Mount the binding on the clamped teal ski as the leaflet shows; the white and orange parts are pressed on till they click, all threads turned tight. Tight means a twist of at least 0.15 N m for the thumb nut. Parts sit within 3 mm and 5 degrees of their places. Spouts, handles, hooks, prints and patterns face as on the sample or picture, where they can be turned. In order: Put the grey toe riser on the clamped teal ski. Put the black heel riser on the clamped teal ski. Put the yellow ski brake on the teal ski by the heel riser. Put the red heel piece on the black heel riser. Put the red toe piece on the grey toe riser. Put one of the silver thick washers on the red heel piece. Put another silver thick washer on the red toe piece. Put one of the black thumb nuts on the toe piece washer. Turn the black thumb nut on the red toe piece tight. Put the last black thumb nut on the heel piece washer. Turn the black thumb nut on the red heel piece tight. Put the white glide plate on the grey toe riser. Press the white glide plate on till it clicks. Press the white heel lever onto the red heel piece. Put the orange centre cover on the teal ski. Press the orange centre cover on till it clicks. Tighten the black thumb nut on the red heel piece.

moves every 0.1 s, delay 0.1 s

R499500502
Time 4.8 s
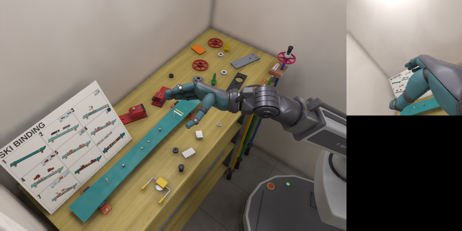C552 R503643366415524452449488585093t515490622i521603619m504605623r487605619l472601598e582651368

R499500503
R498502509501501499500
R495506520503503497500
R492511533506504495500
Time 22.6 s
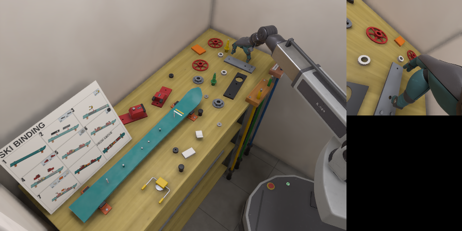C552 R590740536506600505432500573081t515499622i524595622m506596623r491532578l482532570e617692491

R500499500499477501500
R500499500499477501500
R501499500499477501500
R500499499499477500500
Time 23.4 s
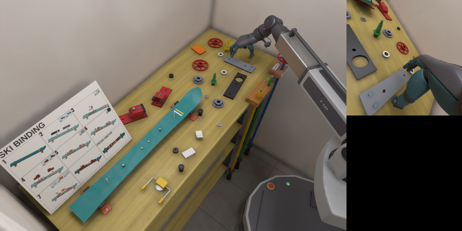C552 R590739535501600505401500512081t515499622i524595622m506596623r491532578l482532570e625691508

R500500499501479500500
R500500498504482501500
R501501498505483501500
R500501499505482500500
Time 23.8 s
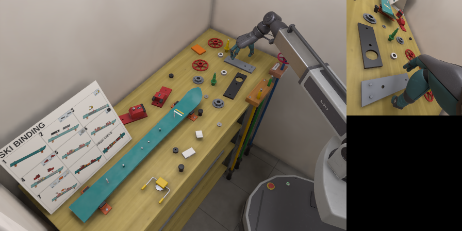C552 R591740535497599510402499478081t515499622i524595622m506596623r491532578l482532570e625691515

R500501500503480499500
R500502500501478498500
R499503500499477497500
R499504500496475496500
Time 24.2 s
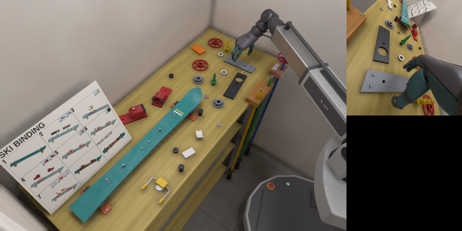C552 R591740535496599512412502452081t515499622i524595622m506596623r491532578l482532570e623691520

R499505500494475496500
R499506501493476496500
R499506501494481496500
R499506500496489497500
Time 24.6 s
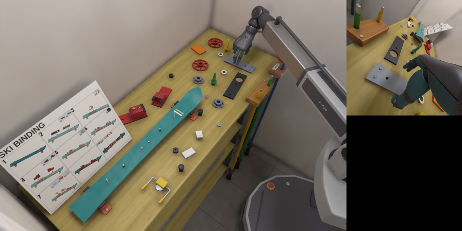C552 R591743535498600502435501424081t515499622i524595622m506596623r491532578l482532570e616693532

R499505499498495499500
hold
hold
R500499500
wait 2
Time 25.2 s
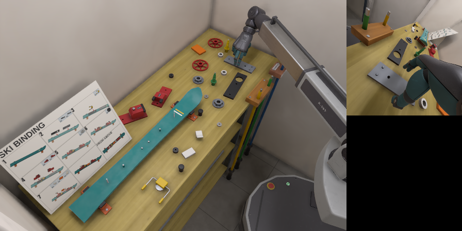C552 R591744534500600500441499419081t515499622i524595622m506596623r491532578l482532570e612695535

R499500500
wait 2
R499503500t500503500i500497501m500497500
R499506500t500505500i500495501m500495500
R499510500m500495500
R499513500t500504500i500495501m500495500
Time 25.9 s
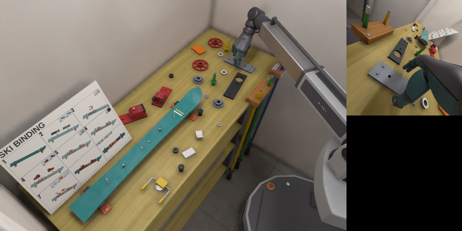C552 R591747535500600499441499419073t515503622i524591622m506591623r491532578l482532570e612697535

R499513500t500503500i500495501m500495500
R499511499t500503500i500494500m500495500
R499507499t500503500i500497500m500495500
R499503500t500503500i500498500m500495500
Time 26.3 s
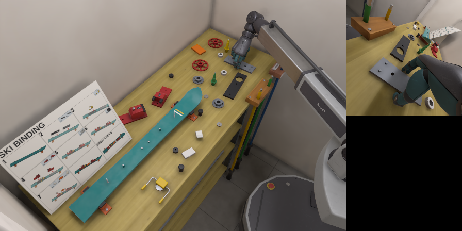C552 R591752534500600500441499419063t515507622i524585623m506585623r491532578l482532570e612701535

R499501500t500503500i500496500m500495500
Rt500504500m500495500
Rt500505500m500495500
R499501500500500500500t500506500i500497500m500495500
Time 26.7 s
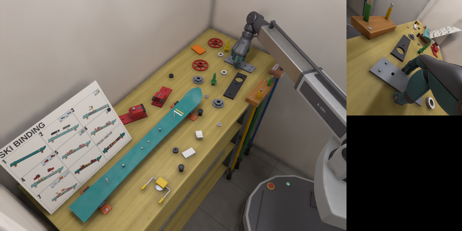C552 R591752535500600500441500419057t515509622i524581623m506580623r491532578l482532570e612701535

Rt500506500i500496500m500495500
Rt500506500i500496500m500495500
Rt500501500i500496500m500500499
Ri500495500
Rt500506499i500498500m500497499
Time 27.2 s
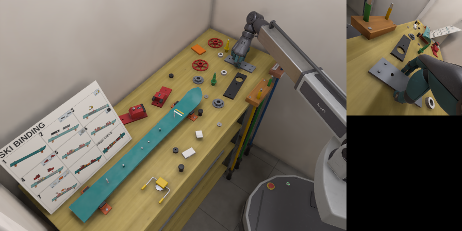C552 R591752535500600500441500419052t515511622i524577623m506578623r491532578l482532570e612701535

Rt500511498i499497499m500493499r500499497l501500498
Rt501516497i499495499m500492499r500499496l501499496
Ri499493500r500499496l502499496
Rt500513498i499492500m500491498r500499496l502499496
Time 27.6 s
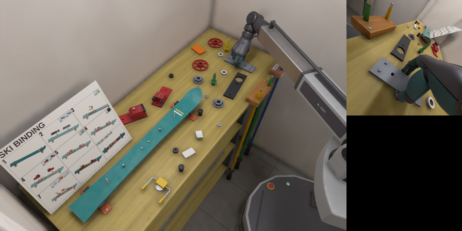C552 R591752535500600500441500419050t516513622i524578623m507578623r491531575l483531566e612701535

Rt500512498r500499496l501500496
Rr500499496l501499496
R499499499r500499496l501499496
R499496499r500499496l500500497
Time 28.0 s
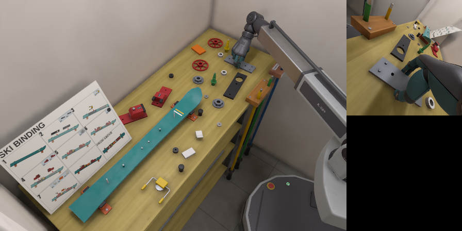C552 R591752535500600500441500419049t515513622i523578623m507577623r491530572l484530562e612701535

R497489498500501500500
R494482495501504500500r500499496l500501498
R489477488504510502500
R484474482507516504500r500500496l500500498
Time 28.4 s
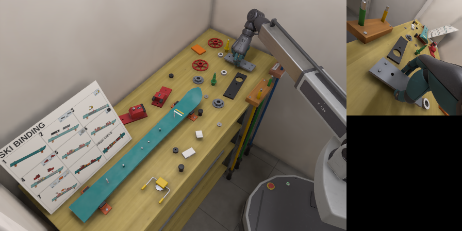C552 R588745532499600503435501424050t515513622i523578623m507577623r492528568l483531558e612695531

R479474475508521505500
R475476472507524506500
R473480471505523506500m499491498r500500497
R472483471502521506500
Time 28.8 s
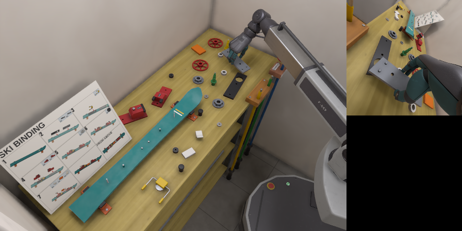C552 R580735523495599513416503446050t515513622i523578623m507577623r492529566l483531556e613687514

R471486471499518504500
R471488472496516502500
R471489473493514500500
R471489473491512498500
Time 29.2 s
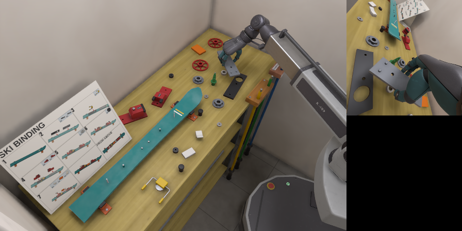C552 R566728509494599510404497473049t515513622i523578623m506577623r492528564l483531556e606682493

R471490473491511497500
R471491473493511496500
R472492472496514497500
R472493472498517500500t499512498i500493499
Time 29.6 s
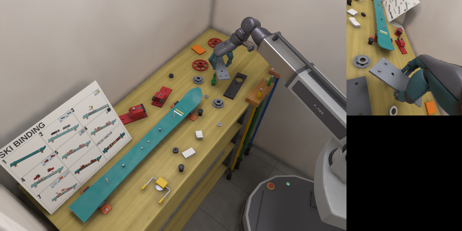C552 R554724497500600500400501492050t515513622i523578623m506577623r492528564l483531556e594678482

R472494472499518501500
R472495472500518500500
R472495472500518500500
R472496472500518500500
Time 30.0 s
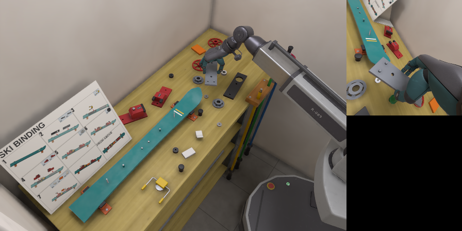C552 R543722486500600500401500516049t515513622i524578623m506577623r492528564l483531556e588677469

R472498472500518500500
R472500472500518501500
R473503472500518501500
R474507473500518500500
